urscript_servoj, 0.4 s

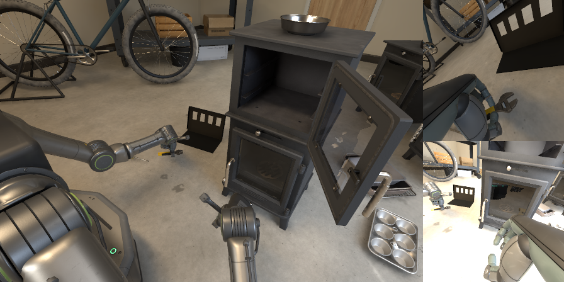R joints -4 59 135 57 -65 47, 460 -352 279, 0 43 -90, 100 0 0, 11, tips 21 35 128, 21 76 130, 8 52 89, -12 48 78, -26 46 71. L joints 43 -3 50 -32 -75 69, 784 204 51, 0 0 -100, -63 -78 0, 4, tips 20 -38 129, 22 -67 130, 8 -53 74, -12 -52 66, -26 -50 60. Torso joints 82. Camera 55 -580 921, 66 46 -59, 59 -81 3
servoj([-0.0611, 1.0242, 2.3550, 0.9990, -1.1428, 0.8276]) # right
rq_move(229) # right
set_thumb([0.021, 0.035, 0.128]) # right
set_index([0.021, 0.076, 0.130]) # right
set_middle([0.008, 0.052, 0.089]) # right
set_ring([-0.012, 0.048, 0.078]) # right
set_little([-0.026, 0.046, 0.071]) # right
servoj([0.7453, -0.0555, 0.8702, -0.5638, -1.3092, 1.2117]) # left
rq_move(246) # left
set_thumb([0.020, -0.038, 0.129]) # left
set_index([0.022, -0.067, 0.130]) # left
set_middle([0.008, -0.053, 0.074]) # left
set_ring([-0.012, -0.052, 0.066]) # left
set_little([-0.026, -0.050, 0.060]) # left
set_torso([0.082])

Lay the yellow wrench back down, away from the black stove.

servoj([-0.0580, 1.0381, 2.3615, 1.0048, -1.1403, 0.8406]) # right
rq_move(230) # right
set_little([-0.026, 0.046, 0.070]) # right
servoj([0.7428, -0.0554, 0.8887, -0.5615, -1.3224, 1.2019]) # left
rq_move(255) # left
set_thumb([0.022, -0.062, 0.115]) # left
set_index([0.028, -0.044, 0.113]) # left
set_middle([0.008, -0.053, 0.075]) # left
set_little([-0.025, -0.049, 0.061]) # left
set_torso([0.062])
